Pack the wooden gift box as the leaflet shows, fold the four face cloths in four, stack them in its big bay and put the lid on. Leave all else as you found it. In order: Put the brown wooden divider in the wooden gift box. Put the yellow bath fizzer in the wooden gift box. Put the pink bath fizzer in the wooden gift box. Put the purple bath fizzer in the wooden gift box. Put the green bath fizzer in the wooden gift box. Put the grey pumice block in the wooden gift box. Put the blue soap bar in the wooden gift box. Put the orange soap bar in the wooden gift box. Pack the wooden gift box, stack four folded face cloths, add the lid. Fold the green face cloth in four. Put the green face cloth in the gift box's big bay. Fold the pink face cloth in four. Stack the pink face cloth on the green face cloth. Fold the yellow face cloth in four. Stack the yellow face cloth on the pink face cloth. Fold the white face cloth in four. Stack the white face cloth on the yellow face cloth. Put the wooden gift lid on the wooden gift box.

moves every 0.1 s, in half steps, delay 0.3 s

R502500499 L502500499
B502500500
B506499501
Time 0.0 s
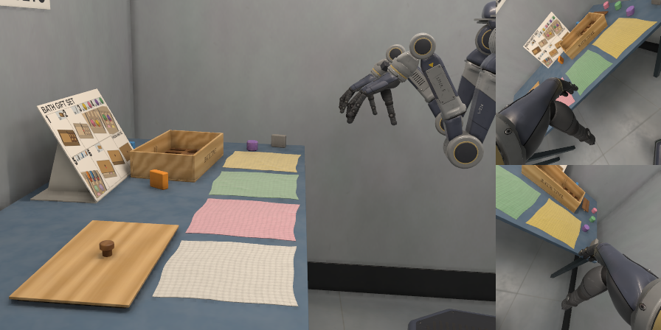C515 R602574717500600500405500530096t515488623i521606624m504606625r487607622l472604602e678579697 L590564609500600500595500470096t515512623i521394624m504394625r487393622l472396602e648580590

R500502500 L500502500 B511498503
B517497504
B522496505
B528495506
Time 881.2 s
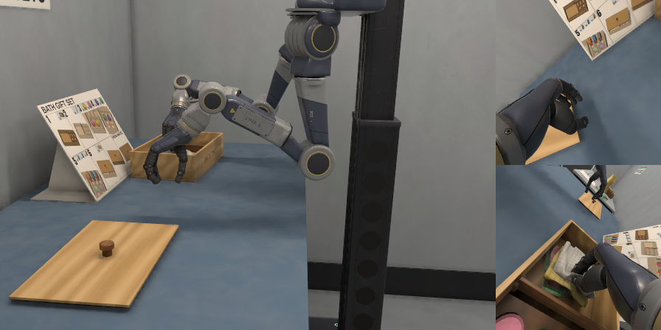C515 R445603677499600491490491401000t513536624i521550626m504553625r487547622l473548609e516571695 L452595561500600500600500494036t515478624i521428625m504427625r487427621l473425609e544583565

hold
R502502500 L500500492t500507500i500494500m500494500r500494500l500494500
R502504500 L498498483500498500500
R502508499502500500500 L494496476
R502510499 L491496469500498500500t500502500
R502510500504500501500 L490496465500496500500
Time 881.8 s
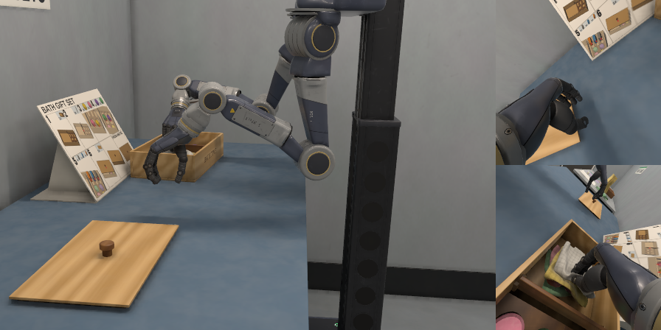C515 R445604677499600491490491401000t513536624i521550626m504553625r487547622l473548609e516571695 L452595560500600500600500494038t515479624i521426625m504426625r487426621l473424609e544583565

R502510500 L492496465
R500510500502500499500 L492494465500498500500
R502510500502500499500t506536482i497479490l500501500 L492496467500496500500
Rt505527488i498486493m500495496r500504500l499504500 L490496466
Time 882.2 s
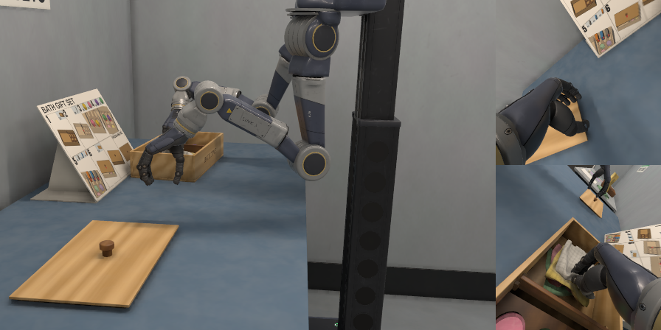C515 R445605677499600493490493401000t513536624i521550626m504553625r487547622l473548609e516572694 L450594554500600500600500496048t515485624i521422625m504421625r487421621l473419609e541583564

R502502499t503509497i499501499m500504499r500508500l499509500 L492496465500498500500
Rt502496500i500513501m500510500r499518502l499515500 L492494465500496500500
R502502500t502493500i501512499m500510500r500512500l500513500 L492494467
R502502500t502490501i501511499m500508501r501508499 L490496465500498502500
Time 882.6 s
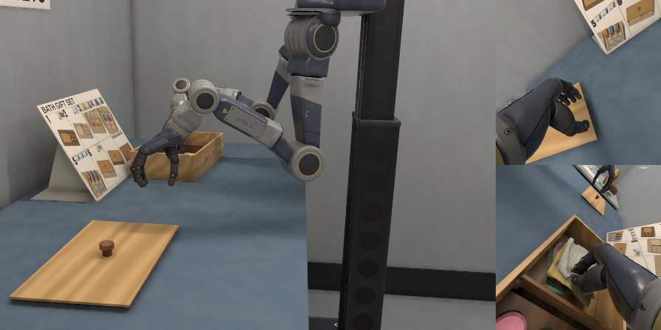C515 R445607677500600494490494401000t513536624i521550626m504553625r487548622l473550609e517572694 L448593546500600500600500498048t515485624i521422625m504421625r487421621l473419609e536583562

Rt500495500i500505499m500503500 L490496465500496500500
Ri500501500 L492494467500496500500
Rt500499500i500500501m500501500r500502500l500503500 L492496467t500504500i500496500m500496500r500496500l500496500
L492496467500498500500
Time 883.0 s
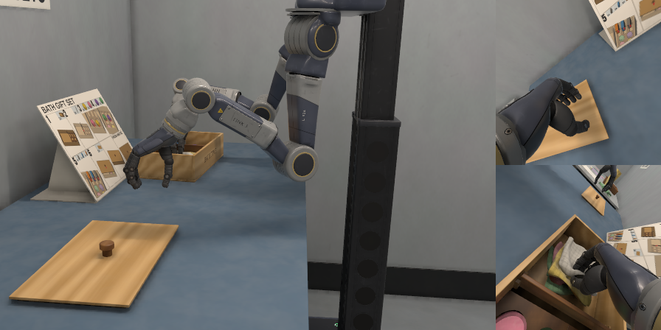C515 R445607677500600494490494401017t515531624i521563625m504563625r487563622l472565609e517572694 L446592539500600500600500501048t515485624i521422625m504421625r487421621l473419609e532582559

R502496500 L492496467500496500500
R502490500t500499500r500501500 L491500469
R501484502 L493502469
R501482502 L493502469500498502500
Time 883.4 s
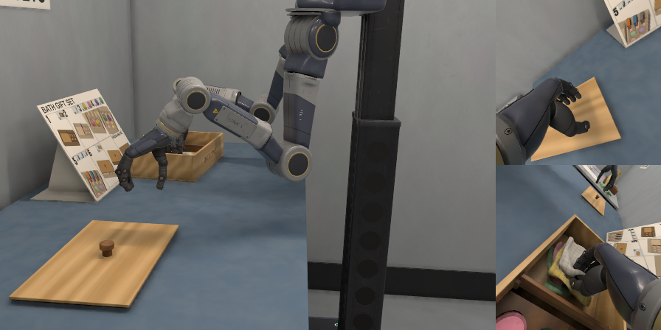C515 R445607677500600494490494401021t515529624i521565626m504565625r488565622l472567609e517572694 L444590531500600500600500503054t515488624i521419626m504419625r487419621l473416609e528581556

R502482500 L493502469
R504482501 L493504469500498500500
R504482501t500498500i500502499m500502500r500502500l500502500 L493502469
R503480503500504500500 L493502471500498500500
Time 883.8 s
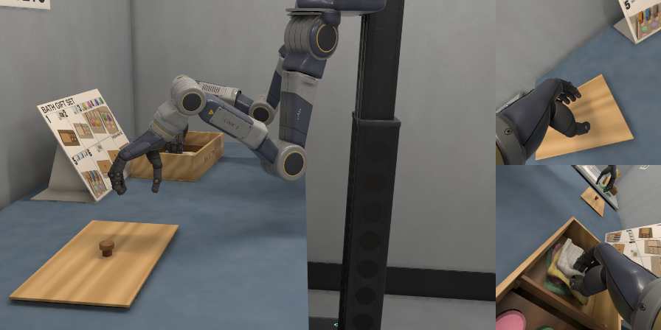C515 R445604678500600494490494401022t515528624i521565626m504565625r488566622l472568609e516571695 L441590524500600500600500505056t515489624i521418625m504418625r487418621l473415609e524581553

R504478501500512500500i500502500m500502500 L493504471
R506476501502520500500 L493502469500498500500
R506472501502526500500e518508501 L493502469
R506470501500528498500 L493502469500498502500
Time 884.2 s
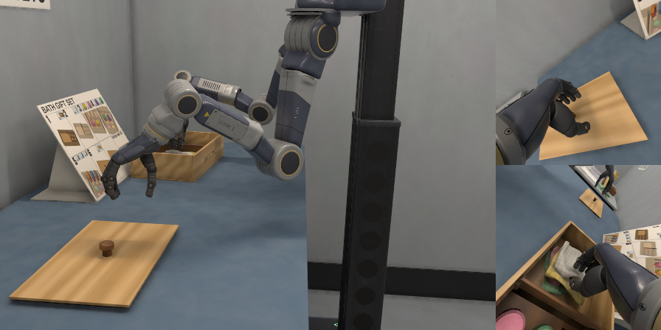C515 R445600678500600495489495401024t515527624i521566625m504566625r488567622l472569609e516571695 L439591518500600500600500506056t515489624i521418625m504418625r487418621l473415609e521579550

R508472502500530498500t500497500i500503500m500503500r500503500l501503500 L493504471500496502500
R510474501502530500500 L493502471
R510472501502528500500 L493502469
R510472501502528499500l500501500 L493502469498498500500
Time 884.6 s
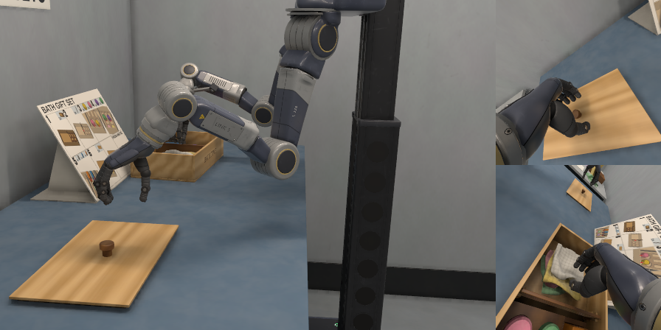C515 R446594678499600496471496404026t515527624i521567626m504567625r488568622l472570609e519573695 L438591511500600500600500507056t515489624i521418625m504418625r487418621l473415609e519578547

R510472501502530499500 L493504469
R510472501502530499500 L491502471500498500500
R510472501502528499500 L492502473
R508478500502522499500 L496502476
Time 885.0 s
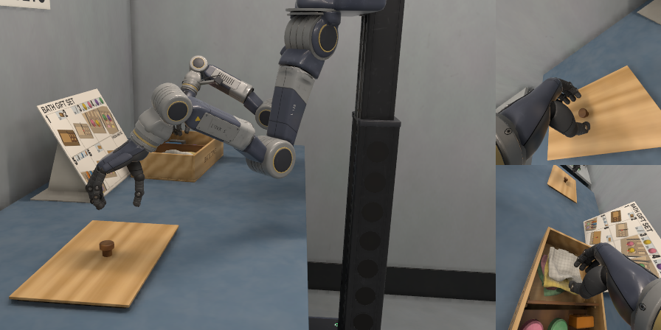C515 R447587678499600497450497413031t515524624i521570626m504570625r488571622l473573609e522575692 L436592504500600500600500509056t515489624i521418625m504418625r487418621l473415609e516576544

R506486500500516498500 L498502483500498502500
R504492499500508498500 L500500492
hold
hold
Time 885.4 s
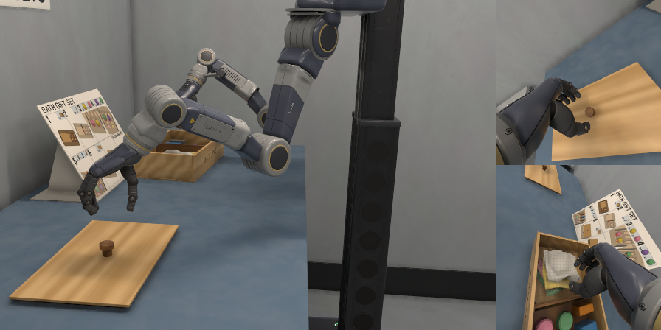C515 R449581679499600499433499425031t515524624i521570626m504570625r488571622l473573609e524576691 L434592498500600500600500510056t515489624i521418625m504418625r487418621l473415609e513574541

hold
hold
L500506500t501496500i500501500r500501500l500502500
L499514498t501491500i500504500m500502500
L497522497t500497500i500501500m500501500
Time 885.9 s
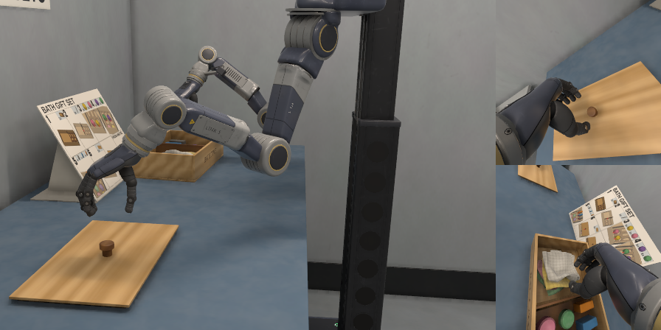C515 R449580678500600500431500428031t515524624i521570626m504570625r488571622l473573609e524576691 L433592497500600500599500511056t515489624i521418625m504418625r487418621l473415609e513574541

L497526497t500501500i500501500m500502500r500501500
L496528499
L496528499
L497528497
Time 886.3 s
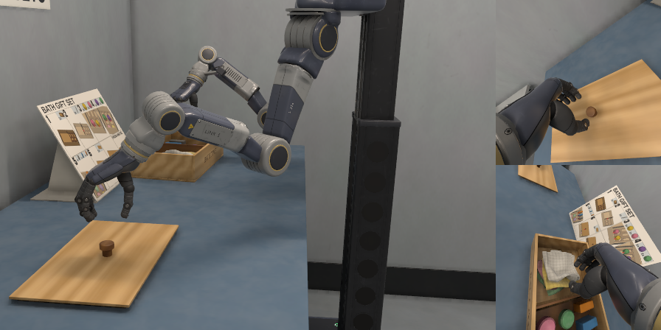C515 R449580678500600500431500428031t515524624i521570626m504570625r488571622l473573609e524576691 L432596497500600500599500511049t515483624i521420625m504419625r487418621l473417609e513574541

L497528497r500502500l499502500
L499526498t500495500i500503500m500501500
L500522500t500499500i500502500m500502500
L502518500t500494500i500503500
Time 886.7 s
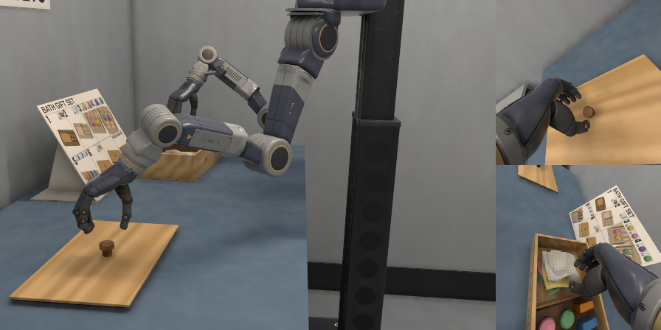C515 R449580678500600500431500428031t515524624i521570626m504570625r488571622l473573609e524576691 L431602496500600500599500511051t515486624i521420625m504420625r487419621l473417609e514575542

L502516500t500501500i500500499
L502516500i500499500
L502518500i500499500
L502516500
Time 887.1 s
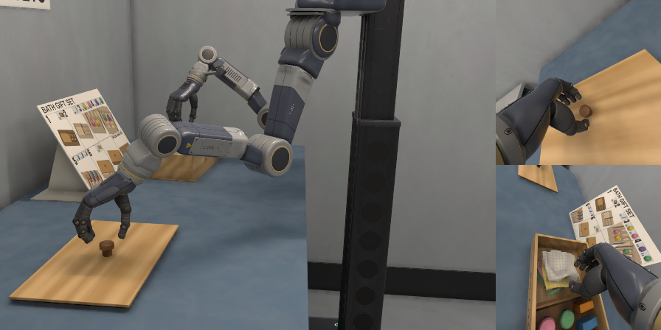C515 R449580678500600500431500428031t515524624i521570626m504570625r488571622l473573609e524576691 L431607496500600500599500511045t515482624i521422625m504421625r487421621l472419609e514575543

L502516500
L502514500
L502510500
hold
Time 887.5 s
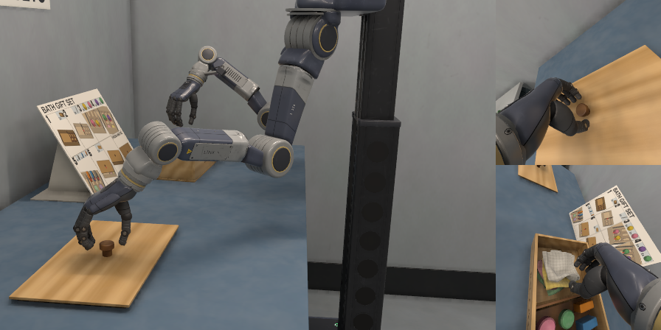C515 R449580678500600500431500428031t515524624i521570626m504570625r488571622l473573609e524576691 L431610496500600500599500511048t515484624i521422625m504422625r487421621l472419609e515576543

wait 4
Lt500495500i500505500m500505500r500505500l500505500
hold
Li500505500r500505500l500505500
Lt500496500i500505500m500504500r500505500l500505500
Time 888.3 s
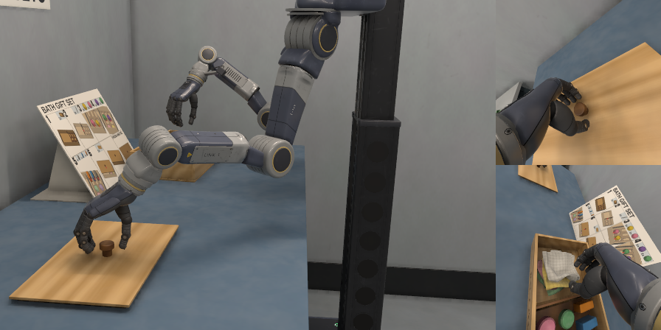C515 R449580678500600500431500428031t515524624i521570626m504570625r488571622l473573609e524576691 L431612496500600500599500511048t515484624i521422625m504422625r487421621l472419609e515576543

Lt500496500i500505500m500504500r500505500l500505500
Lt500496500i500505500m500504500r500505500l500505500
Lt500496500i500505500m500504500r500505500l500505500
Lt500496500i500505500m500504500r500505500l500505500
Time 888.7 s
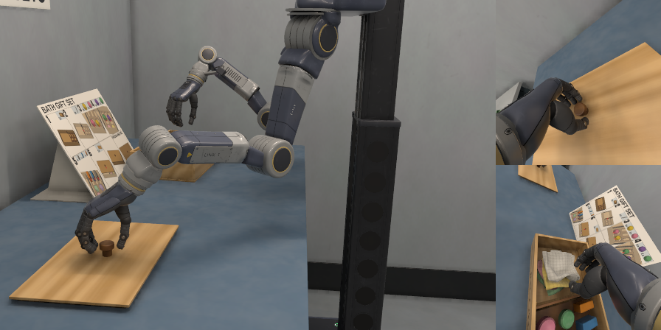C515 R449580678500600500431500428031t515524624i521570626m504570625r488571622l473573609e524576691 L431612496500600500599500511037t515479624i521428625m504427625r487427622l472425609e515576543

Lt500496500i500505500m500504500r500505500l500505500
Lt500495500i500500499m500504500r500505500l500505500
Lt500501500i500499500m500504501r500505500l500506500
Lt500493498i500505499m500501500l500503500
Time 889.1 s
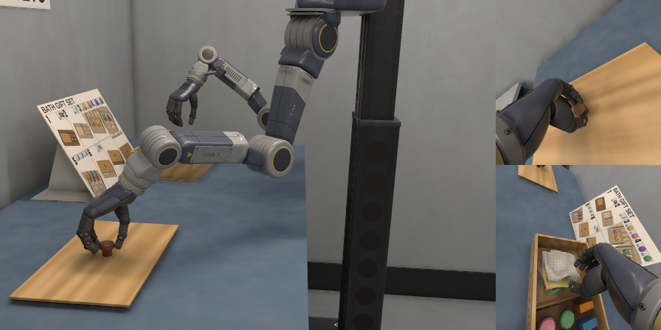C515 R449580678500600500431500428031t515524624i521570626m504570625r488571622l473573609e524576691 L431612496500600500599500511027t515475624i521433626m504432625r487433622l472432609e515576543

Lt502478493i499514497m500505498
L502502500t503469488i499518494m500507496
Lm500508496
Lt503471489i499517494r500501500l500501500
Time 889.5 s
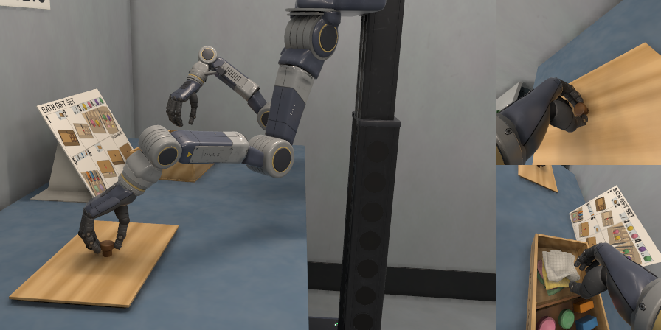C515 R449580678500600500431500428031t515524624i521570626m504570625r488571622l473573609e524576691 L431612496500600500599500511025t515474625i521434626m504435626r487439622l472438609e515576543

Lt503471489i499518494m501508497
Lt504469488i499519494m501509497
Lt504465485i499521492m501510496
Lt505463483i499523492m500511496
Lt505461481i499524490m500512495
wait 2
R502502500 L500498498t505462482
L500496498
L500490498
L500484500
L502482500
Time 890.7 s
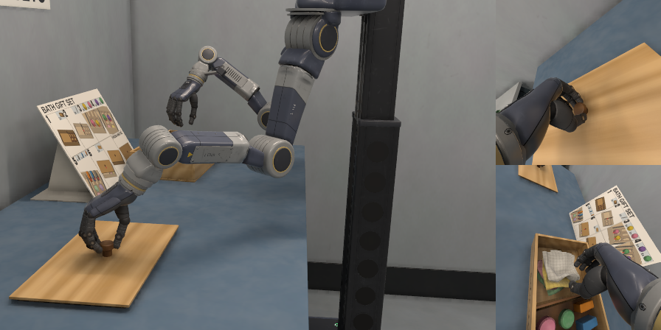C515 R449580679500600500431500428031t515524624i521570626m504570625r488571622l473573609e524576691 L431612496500600500599500511020t515470624i520435625m503435625r487441621l472439609e515576543

L502484500
L502478500
L502474500
L502472500
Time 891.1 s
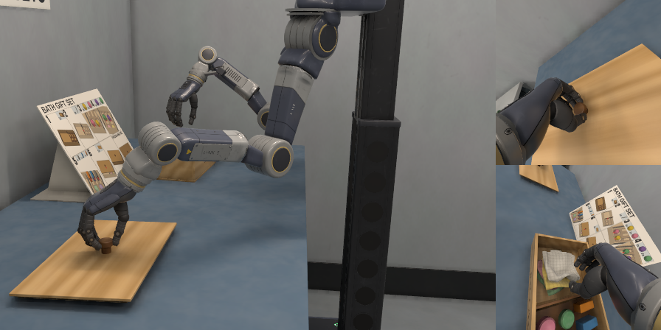C515 R449580678500600500431500428031t515524624i521570626m504570625r488571622l473573609e524576691 L431610496500600500599500511020t515470624i520434625m503435625r487441621l472439609e515576543

L501470502
L501466502
L503468503
L503468503
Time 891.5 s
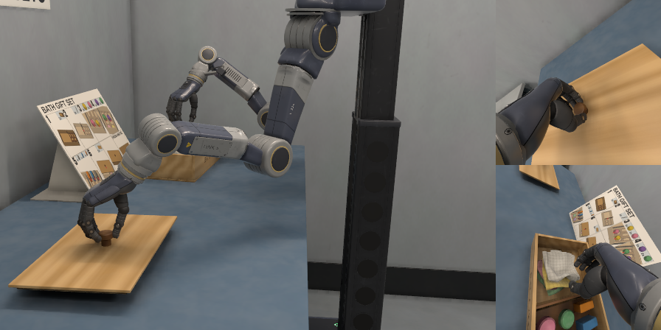C515 R449580678500600500431500428031t515524624i521570626m504570625r488571622l473573609e524576691 L431605496500600500599500511020t515470624i520434625m503435625r487441621l472439609e514575543

L503468503
L503466505
L504464509
L505464512e499496489
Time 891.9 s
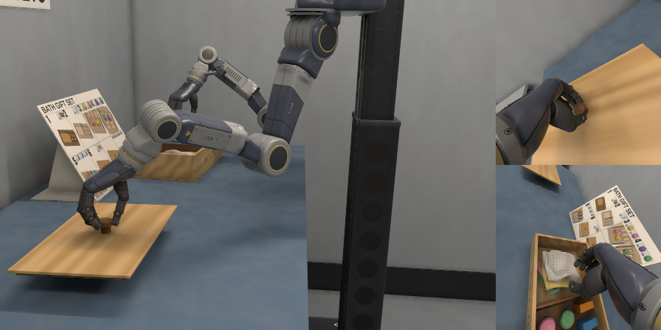C515 R449580678500600500431500428031t515524624i521570626m504570625r488571622l473573609e524576691 L431598496500600500599500511020t515470624i520434625m503435625r487441621l472439609e513574542

L506466510
L508466508
L506466510
L504470509
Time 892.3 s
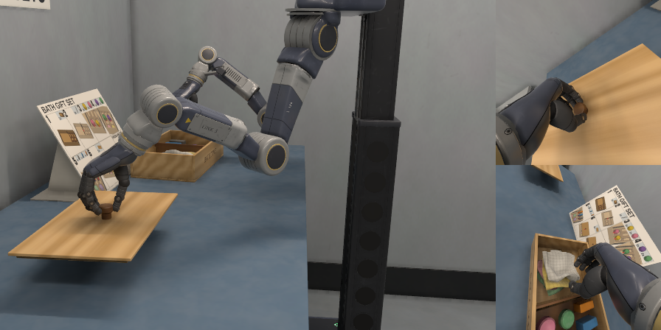C515 R449580678500600500431500428031t515524624i521570626m504570625r488571622l473573609e524576691 L431591498500600500599500511020t515470624i520434625m503435625r487441621l472439609e512573540

L504478507
hold
hold
hold
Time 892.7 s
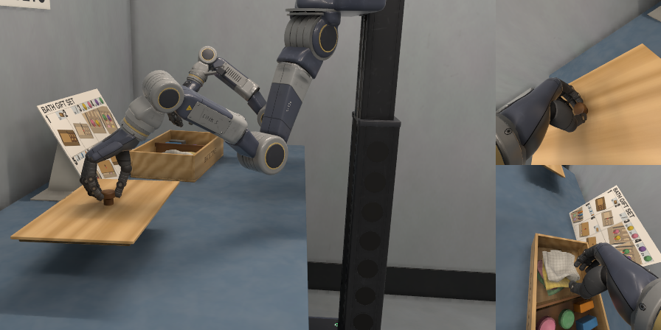C515 R449580678500600500431500428031t515524624i521570626m504570625r488571622l473573609e524576691 L432584500499600500599501511020t515470624i520434625m503435625r487441621l472439609e511573539

Lt504463482i500525490
L502496500
hold
hold
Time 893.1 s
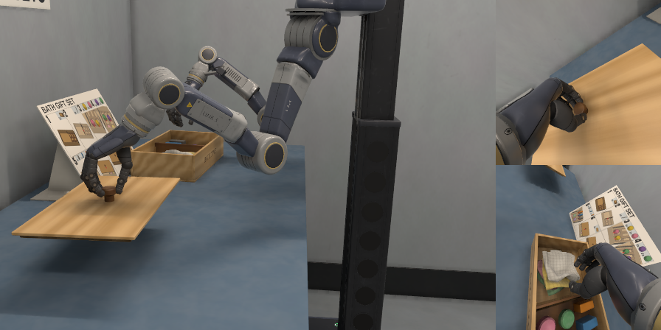C515 R449580678500600500431500428031t515524624i521570626m504570625r488571622l473573609e524576691 L432583500500600500599500511020t515470624i520434625m503435625r487441621l472439609e511573539

hold
Lt508465484m502514494 B500498500
B498490500
B497478501
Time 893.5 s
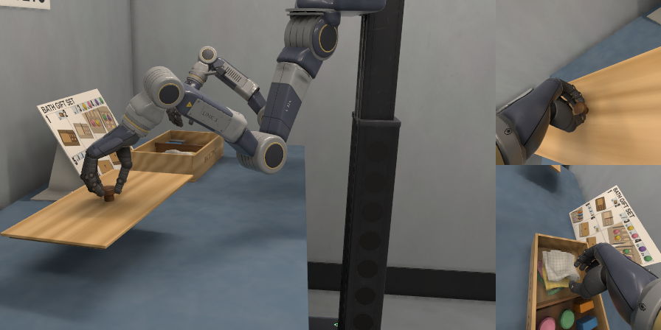C515 R449580678500600500431500428031t515524624i521570626m504570625r488571622l473573609e524576691 L432583500500600500599500511019t512469623i524435626m503434625r487441621l472439609e511572539

B495467501
L504492509498500500500t509464484i495525490 B494457501
B493449501
Lt510464483 B492443501
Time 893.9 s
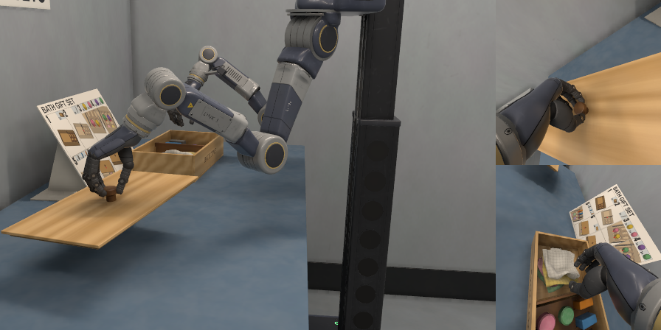C515 R450580682500600500431500428031t515524624i521570626m504570625r488571622l473573609e525576695 L433584503500600501599500511019t512469623i525436626m504434625r487441621l472439609e512572543

B492439501
B492437502
Lm501511495 B491436502
B491438501
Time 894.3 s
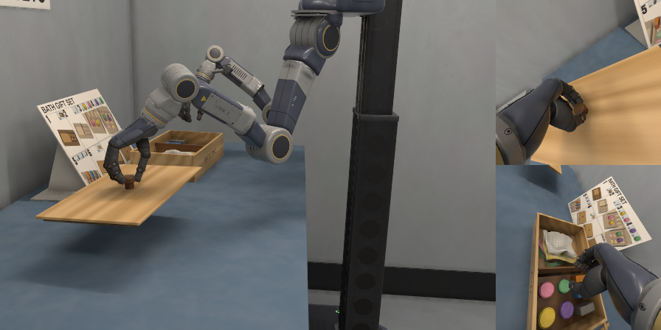C515 R455580704500600500431500428031t515524624i521570626m504570625r488571622l473573609e529576716 L438583525500600500599500511020t514470624i520434626m504435625r487441621l472439609e517572565

L504498501t499463482i501527489m501508496 B492442501
B493448501
B494455501
Lt498463483 B495465501
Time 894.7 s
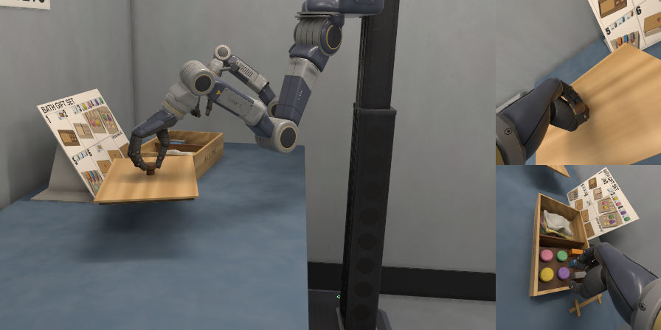C515 R460580731500600500431500427031t515524624i521570626m504570625r488571622l473573609e535576744 L445583553500600500599500512019t521470624i519434626m504438624r487441621l472439609e523572592

B496475501
Lt504464484m500513495 B498486500
hold
Lt510464483m500515494
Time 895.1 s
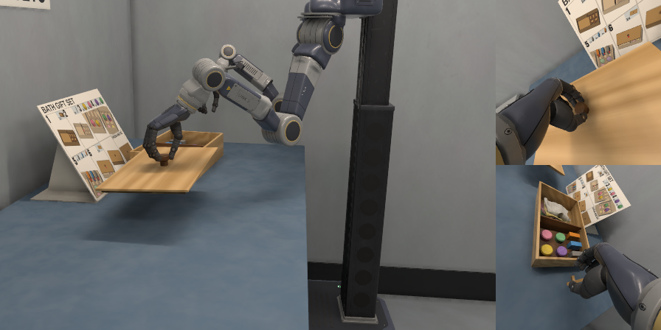C515 R464581751500600499432500427032t515524624i521570626m504570625r488571622l473573609e539576764 L449583573500600499599500512020t515469624i524434626m504435625r487441621l472439609e527572612

hold
hold
hold
Lt510463483
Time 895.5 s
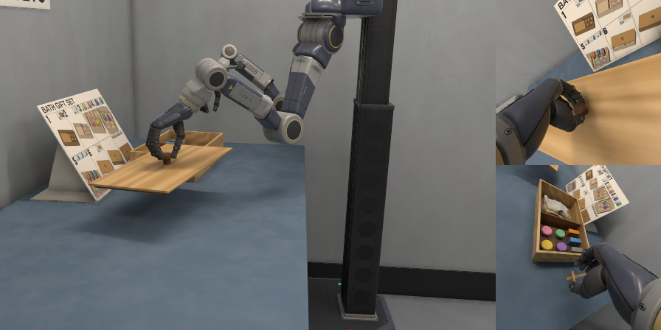C515 R465580754500600500432500427032t515524624i521570626m504570625r488571622l473573609e539576767 L450583576500600500599500512019t511469624i524436626m504434625r487441621l472439609e528572615

R502500500
hold
hold
hold
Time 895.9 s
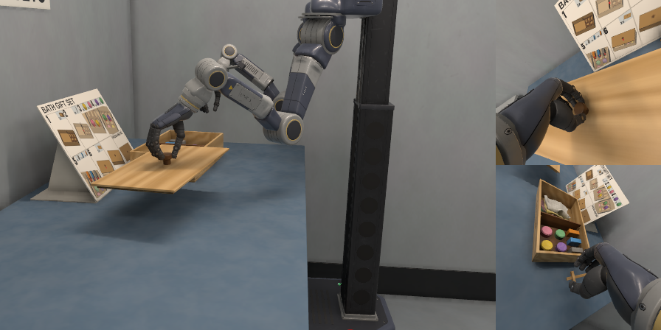C515 R465580754500600500432500427032t515524624i521570626m504570625r488571622l473573609e539576767 L450583576500600500599500512019t513470624i524436626m504435625r487441621l472439609e528572615

L503496505t507463482i496526488m501511495
L502496507
L501496511
L502496517
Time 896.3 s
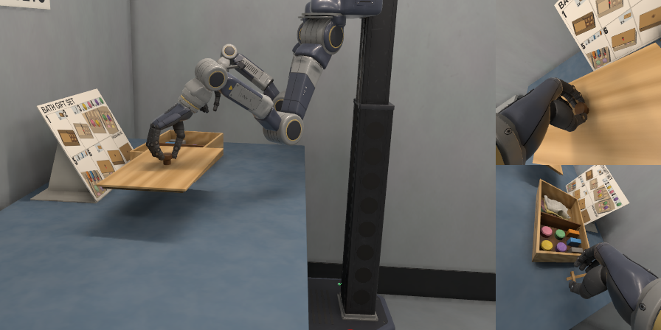C515 R465580754500600500432500427032t515524624i521570626m504570625r488571622l473573609e539576767 L450583576500600500599500512019t516470624i524436626m504436624r487441621l472439609e528572615

L501494521
L500494523
L502494525
L501494529500498500500
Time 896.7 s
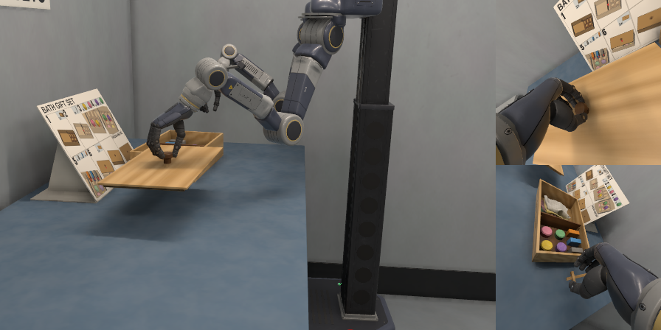C515 R465580754500600500432500427032t515524624i521570626m504570625r488571622l473573609e539576767 L450583578500600500599500512019t516470624i524436626m504436624r487441621l472439609e528573616

L500494531
L502494533
L501494537500500502500
L499496543
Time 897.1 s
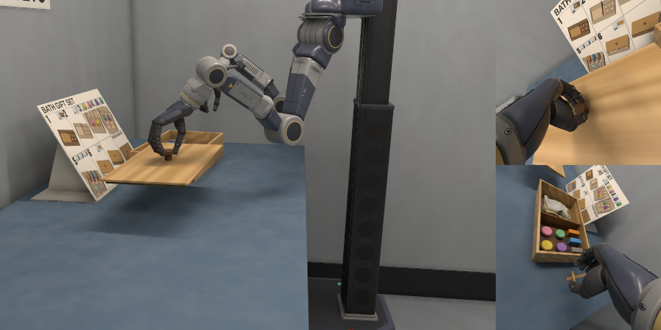C515 R465580754500600500432500427032t515524624i521570626m504570625r488571622l473573609e539576767 L450582583500600500599500513019t516470624i524436626m504436624r487441621l472439609e529574618

L500498548500498502500
L500496549
L500496549i496527488m501511496
L500496548
